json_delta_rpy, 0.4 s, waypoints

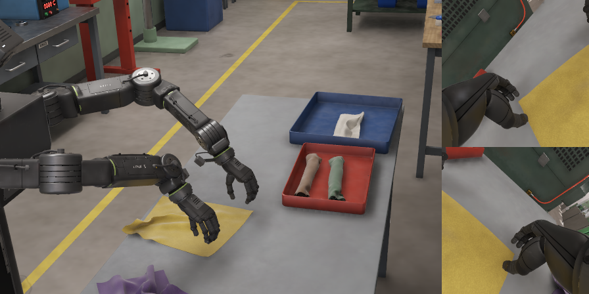R 616 40 869, 0 0 -100, 99 -17 0, 36, tips 12 15 105, 18 64 106, 3 63 105, -11 64 102, -23 66 92. L 653 244 868, 0 0 -100, -98 19 0, 36, tips 12 -15 104, 17 -64 105, 3 -64 105, -11 -64 102, -24 -65 92. Base. Camera 1126 -1219 1757, -30 85 -43, 95 31 -5

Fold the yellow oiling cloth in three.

{"right": {"position": {"x": 18.1, "y": -1.8, "z": -12.0}, "rotation": {"roll": 0.1, "pitch": -0.6, "yaw": -1.2}, "thumb": {"thumb_x": 0.1, "thumb_y": 0.4, "thumb_z": 0.0}, "index": {"index_x": 0.0, "index_y": -0.5, "index_z": 0.0}, "middle": {"middle_x": 0.0, "middle_y": -0.5, "middle_z": 0.0}, "ring": {"ring_x": 0.0, "ring_y": -0.4, "ring_z": 0.0}, "little": {"little_x": 0.1, "little_y": -0.4, "little_z": 0.0}}, "left": {"position": {"x": 23.2, "y": -1.0, "z": -11.9}, "rotation": {"roll": -0.2, "pitch": -0.9, "yaw": 0.0}, "thumb": {"thumb_x": 0.1, "thumb_y": 0.2, "thumb_z": 0.0}, "index": {"index_x": 0.0, "index_y": 0.3, "index_z": 0.0}, "ring": {"ring_x": 0.0, "ring_y": -0.1, "ring_z": 0.0}, "little": {"little_x": 0.1, "little_y": 0.2, "little_z": 0.0}}, "base": {"forward": 0.0, "left": -0.2, "turn_left": 0.0}}
